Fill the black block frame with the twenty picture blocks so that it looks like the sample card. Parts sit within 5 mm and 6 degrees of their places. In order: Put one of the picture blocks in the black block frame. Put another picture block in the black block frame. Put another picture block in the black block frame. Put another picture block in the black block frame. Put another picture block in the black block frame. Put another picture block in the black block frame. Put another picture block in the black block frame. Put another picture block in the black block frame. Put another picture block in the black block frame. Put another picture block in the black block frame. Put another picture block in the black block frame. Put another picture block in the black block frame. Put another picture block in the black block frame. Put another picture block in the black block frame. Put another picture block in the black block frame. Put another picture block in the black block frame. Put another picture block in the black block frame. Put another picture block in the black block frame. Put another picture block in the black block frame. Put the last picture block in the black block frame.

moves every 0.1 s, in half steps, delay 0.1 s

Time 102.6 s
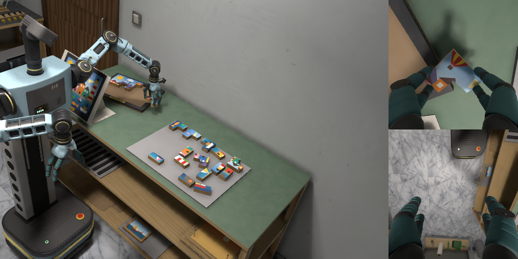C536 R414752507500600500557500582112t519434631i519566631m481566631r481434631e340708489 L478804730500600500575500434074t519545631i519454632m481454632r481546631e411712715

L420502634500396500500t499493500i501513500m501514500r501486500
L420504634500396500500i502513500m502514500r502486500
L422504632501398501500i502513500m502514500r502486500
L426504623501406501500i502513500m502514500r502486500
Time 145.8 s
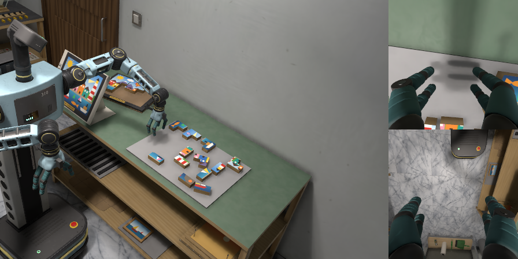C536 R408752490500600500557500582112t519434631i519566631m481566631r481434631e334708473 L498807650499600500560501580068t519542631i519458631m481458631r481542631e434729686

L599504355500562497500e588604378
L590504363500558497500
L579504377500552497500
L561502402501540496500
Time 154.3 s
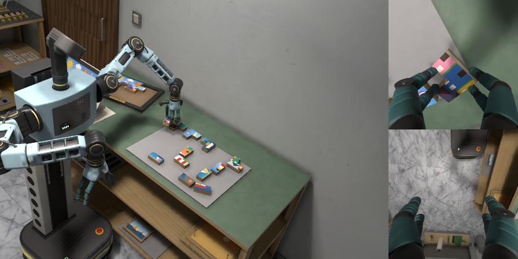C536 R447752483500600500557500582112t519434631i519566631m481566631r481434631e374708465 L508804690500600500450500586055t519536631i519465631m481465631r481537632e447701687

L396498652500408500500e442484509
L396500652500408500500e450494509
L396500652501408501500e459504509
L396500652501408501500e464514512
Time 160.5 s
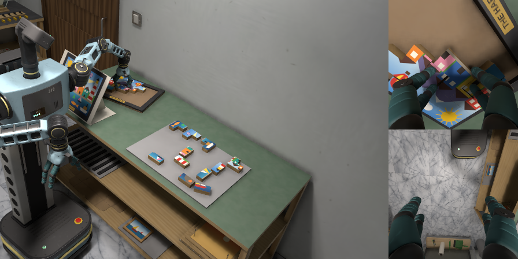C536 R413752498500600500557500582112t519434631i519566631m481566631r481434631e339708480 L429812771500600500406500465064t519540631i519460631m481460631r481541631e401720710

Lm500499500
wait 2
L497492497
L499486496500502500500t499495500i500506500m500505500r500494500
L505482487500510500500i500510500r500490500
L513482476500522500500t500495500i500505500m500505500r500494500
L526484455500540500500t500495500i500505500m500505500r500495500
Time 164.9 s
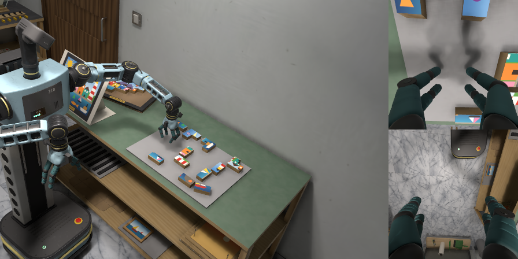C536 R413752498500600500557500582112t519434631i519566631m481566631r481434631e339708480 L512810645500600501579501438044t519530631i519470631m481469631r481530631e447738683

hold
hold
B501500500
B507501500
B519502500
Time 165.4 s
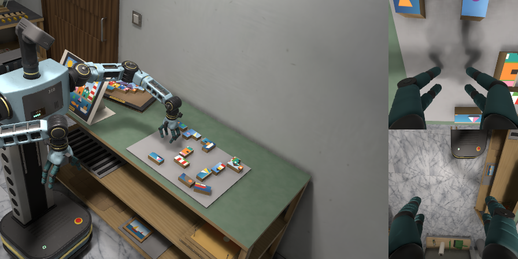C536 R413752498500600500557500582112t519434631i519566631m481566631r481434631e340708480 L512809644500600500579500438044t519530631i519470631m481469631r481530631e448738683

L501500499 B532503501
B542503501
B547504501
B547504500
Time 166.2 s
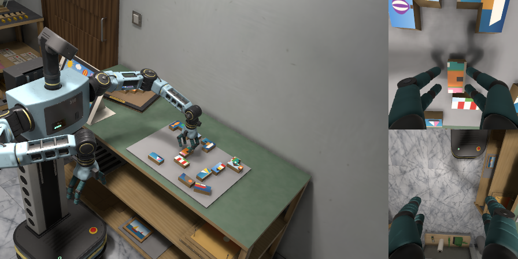C536 R441752482499600500557500582112t519434631i519566631m481566631r481434631e366708465 L539810629500600500579500438044t519530631i519470631m481469631r481530631e474737669

hold
hold
hold
hold
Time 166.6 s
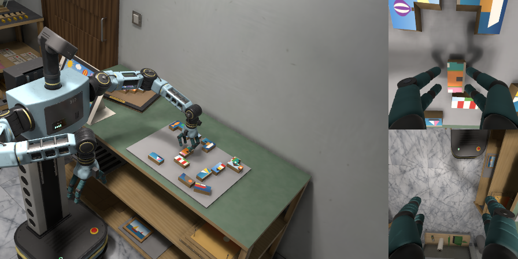C536 R439752483500600500557500582112t519434631i519566631m481566631r481434631e366708465 L538809630500600500579500439044t519530631i519470631m481469631r481530631e474738668

hold
hold
hold
hold
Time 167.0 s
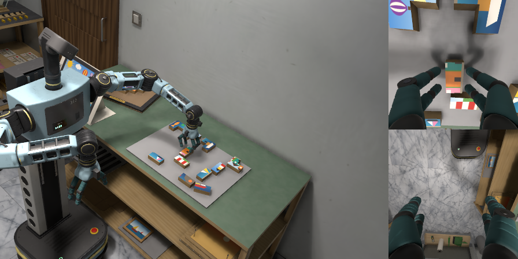C536 R440752483500600500557500582112t519434631i519566631m481566631r481434631e366708465 L539809630500600500579500439044t519530631i519470631m481469631r481530631e474738668

hold
hold
hold
hold
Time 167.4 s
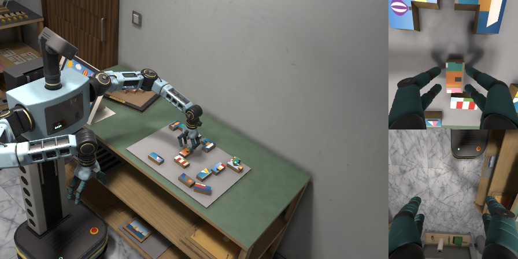C536 R440752483500600500557500582112t519434631i519566631m481566631r481434631e366708465 L539810630500600500579500439044t519530631i519470631m481469631r481530631e474738668

hold
L499502499
L499506496
L500510494
L500510494
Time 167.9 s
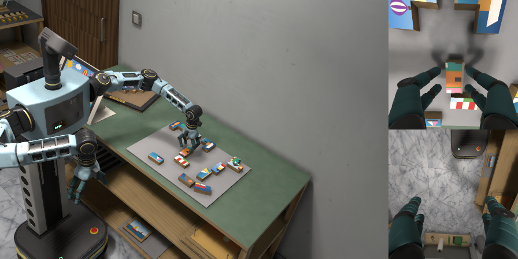C536 R440752483500600500557500582112t519434631i519566631m481566631r481434631e366708465 L539810629500600500579500439044t519530631i519470631m481469631r481530631e474738668

L499512496
L499512499
L497514500
L497514500
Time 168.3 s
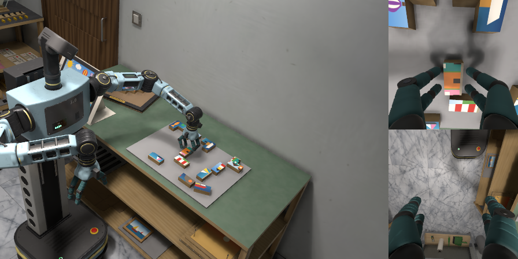C536 R440752483500600500557500582112t519434631i519566631m481566631r481434631e366708465 L539812629500600500579500439044t519530631i519470631m481469631r481530631e475739667

L497514500
L499514499
L499510499
hold
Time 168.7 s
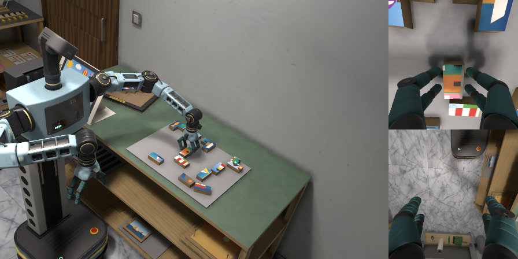C536 R440752483500600500557500582112t519434631i519566631m481566631r481434631e366708465 L539815629500600500579500439044t519530631i519470631m481469631r481530631e475740666

hold
Lt500498500i500502500m500502500r500498500
L497498500t500491500i500508500m500509500r500492500
Lt500497500i500506499m500506499r500494499
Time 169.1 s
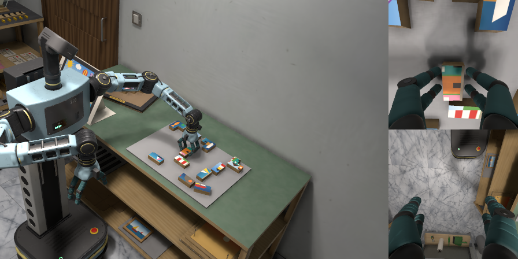C536 R440752483500600500557500582112t519434631i519566631m481566631r481434631e366708465 L539815629500600500579500439040t519528631i519472631m481471631r481529631e475740666

Lt500496500i500505500m500505500r500495500
Lt500498500m500502500r500498500
Lt500494499i500508499m500508499r500492499
Lt500490497i500514496m500514496r500486496
Lt500490497i500516495m500515496r500485496
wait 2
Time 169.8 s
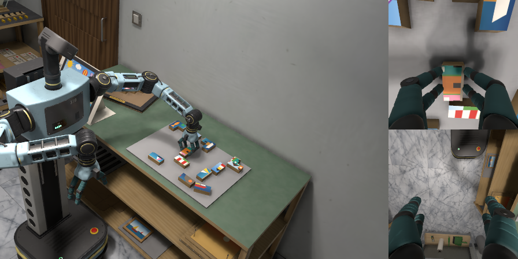C536 R440752483500600500557500582112t519434631i519566631m481566631r481434631e366708465 L539815629500600500579500439034t519525631i519475631m481474631r481525631e475740666

L497486500
L497474500
L497454500
L496444501500502500500
L487450515500504500500
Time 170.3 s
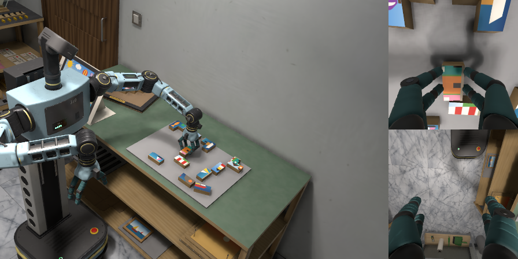C536 R440752483500600500557500582112t519434631i519566631m481566631r481434631e366708465 L539811629500600500579500439034t519525631i519475631m481474631r481525631e475738667

L475462532500510500500
L455476560500518500500
L437482588500526500500
L418486614500534500500
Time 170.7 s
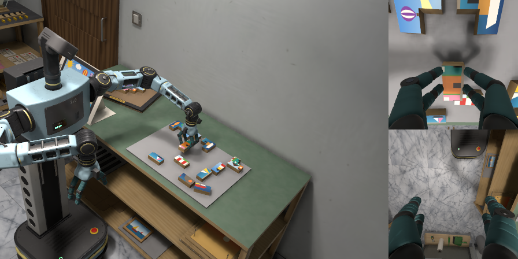C536 R440752483500600500557500582112t519434631i519566631m481566631r481434631e366708465 L535806634501600500575500434034t519525631i519475631m481474631r481525631e469733675

L406488631499540501500
L397490642500542503500
L393492646500544503500e397412554
L392494647501544501500e399420541
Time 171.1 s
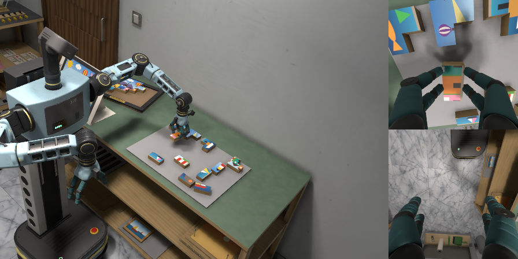C536 R440752483500600500557500582112t519434631i519566631m481566631r481434631e366708465 L519804657501600500557500418034t519525631i519475631m481474631r481525631e455719686

L393496649499544501500e396430533
L393498649499544501500e399440524
L393498649499544501500e403452517
L393498649501544501500e408464513
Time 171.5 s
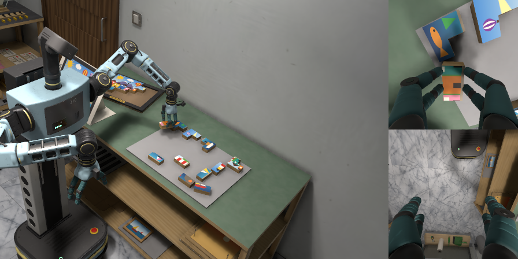C536 R440752483500600500557500582112t519434631i519566631m481566631r481434631e366708465 L505804677501600500539499408034t519525631i519475631m481474631r481525631e438709690

L392498647501544501500e409474509
L392498647501544501500e414488508
L393500646500544500500e418500506
L395500647500544500500e423512507
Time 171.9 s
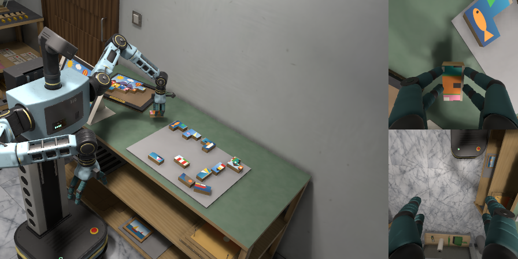C536 R440752483500600500557500582112t519434631i519566631m481566631r481434631e367708465 L489804700500600500516500401034t519525631i519475631m481474631r481525631e424706692

L395502647501546501500e432522507
L392504647501546501500
L393506646503546500500
L392506647503544500500
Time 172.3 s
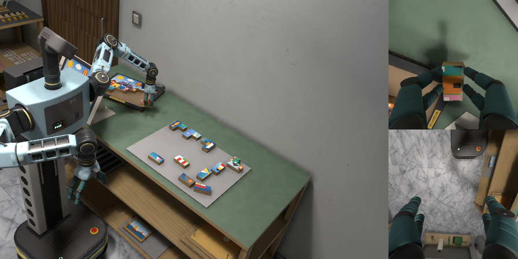C536 R440752483500600500557500582112t519434631i519566631m481566631r481434631e367708465 L473805723500600499492499400034t519525631i519475631m481474631r481525631e414710693

L395506645503544500500
L402506632501542501500
L415506617501536501500
L436506589503528500500
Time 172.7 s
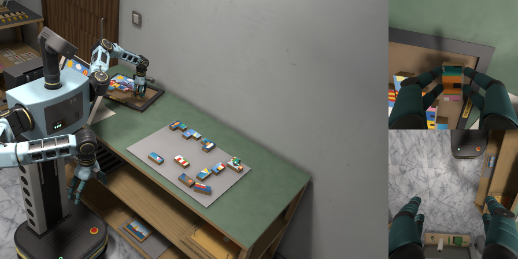C536 R440752483500600500557500582112t519434631i519566631m481566631r481434631e367708465 L457806745500600499469499405034t519525631i519475631m481474631r481525631e411719694

L455506563503520500500
L474504536
hold
hold
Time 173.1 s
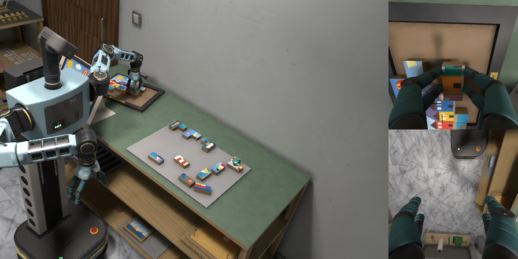C536 R440752483500600500557500582112t519434631i519566631m481566631r481434631e367708465 L449807755500600499459500409034t519525631i519475631m481474631r481525631e412724695

hold
hold
hold
L497502500
L499504501
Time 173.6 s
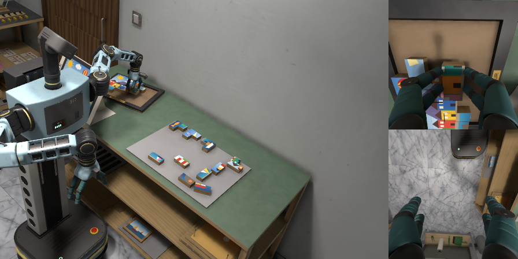C536 R440752483500600500557500582112t519434631i519566631m481566631r481434631e367708465 L449807756500600500459500409034t519525631i519475631m481474631r481525631e413724695

L499508501
L500512500
L499514499
L499514499
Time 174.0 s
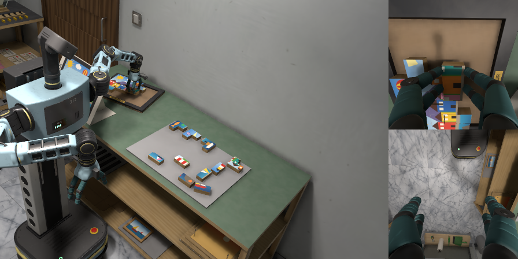C536 R440752483500600500557500582112t519434631i519566631m481566631r481434631e367708465 L449809756500600500459500409034t519525631i519475631m481474631r481525631e413725695

L497514500
L497514500
L494510500
L491504503
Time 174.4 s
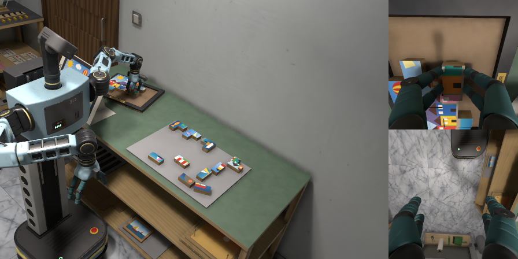C536 R440752483500600500557500582112t519434631i519566631m481566631r481434631e367708465 L449812756500600500459500409034t519525631i519475631m481474631r481525631e414727695

hold
Lt500493499i500512497m500512497r500489497
Lt500497499i500505499m500505499r500496499
Lt500501500i500499500m500499500r500501500
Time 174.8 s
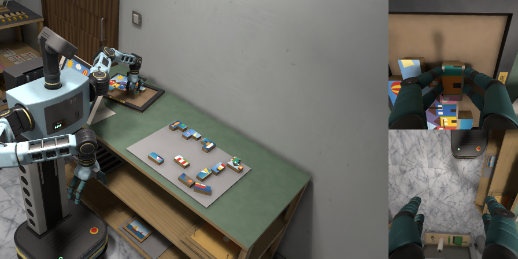C536 R440752483500600500557500582112t519434631i519566631m481566631r481434631e367708465 L448812756500600500459500409036t519526631i519474631m481474631r481526631e414727695

Lt500503500i500497500m500497500r500503500
hold
L499500499
Li500499500
Li500499500m500499500r500501500
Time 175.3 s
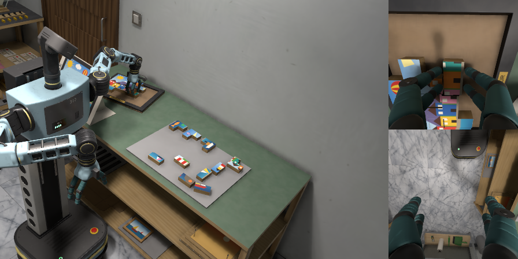C536 R440752483500600500557500582112t519434631i519566631m481566631r481434631e367708465 L448812756500600500459500409041t519528631i519472631m481472631r481528631e414727695

L499498499t500501500
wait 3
L499492499
L500486497t500506500i500494500m500494500r500506500
L510480488500494500500t500518500i500482500m500482500r500518500
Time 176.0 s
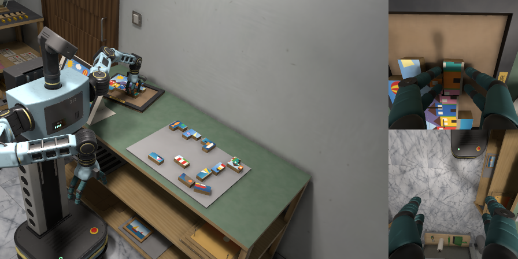C536 R440752483500600500557500582112t519434631i519566631m481566631r481434631e367708465 L448811756500600500459500409044t519530631i519470631m481470631r481530631e414727695

L522478474500484500500t500522500i500478500m500478500r500522500
L548480452500470500500r500518500e493466496
L568482430500456500500t500508500
L593484409500442497500
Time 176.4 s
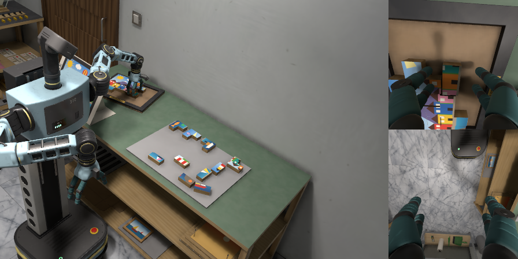C536 R440752483500600500557500582112t519434631i519566631m481566631r481434631e367708465 L453808752500600500468500405084t519551631i519451631m481451631r481549631e413722694

L606488394500434497500
L615490385500428497500
L616494381499426499500
L619496378499424499500
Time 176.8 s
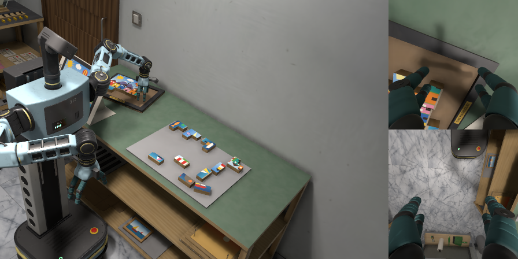C536 R440752483500600500557500582112t519434631i519566631m481566631r481434631e367708465 L470806737500600502502502400087t519552631i519449631m481449631r481552631e419713694

L619498378499424499500e572480492
L618500380499424499500
L619500381500424497500
L619500381500424497500
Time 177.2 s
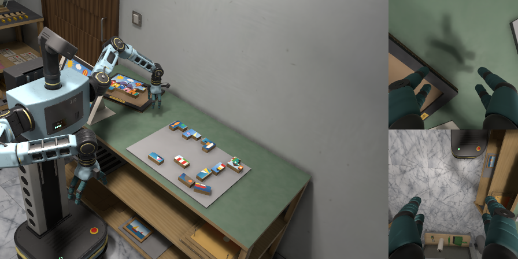C536 R440752483500600500557500582112t519434631i519566631m481566631r481434631e367708465 L489806718500600502542502409087t519552631i519449631m481449631r481552631e431710692

L618500380500424497500
L618502380500424497500
L618502380499424499500e587542478
L619504381499424499500e588556474
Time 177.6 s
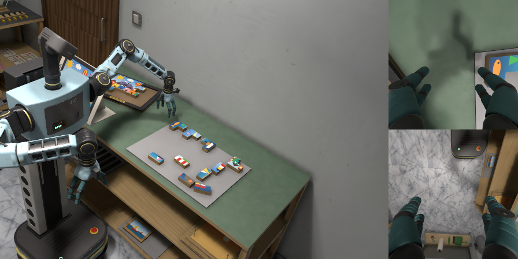C536 R440752483500600500557500582112t519434631i519566631m481566631r481434631e367708465 L508806700500600502574502433087t519552631i519449631m481449631r481552631e445713689

L619504381501424499500e590568467
L619506381501424499500
L617508383501426499500
L609508391501432499500
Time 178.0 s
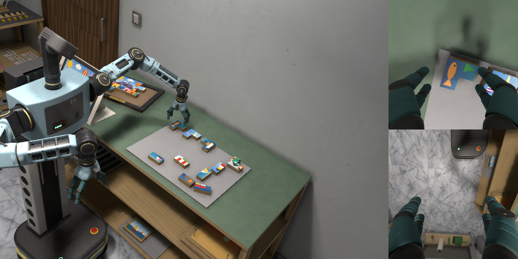C536 R440752483500600500557500582112t519434631i519566631m481566631r481434631e366708465 L527807682499600502595502468087t519552631i519449631m481449631r481552631e459724683

L594508405501440499500
L571510427501452499500
L549510447501466499500
L526506470
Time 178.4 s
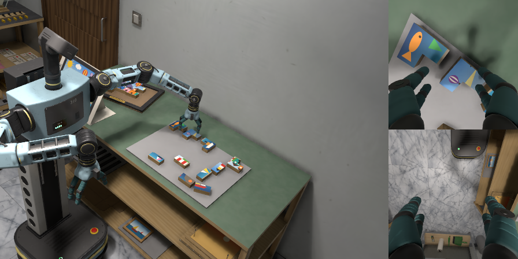C536 R440752483500600500557500582112t519434631i519566631m481566631r481434631e366708465 L542809667498600502600502500087t519552631i519449631m481449631r481552631e470735673

hold
hold
hold
hold
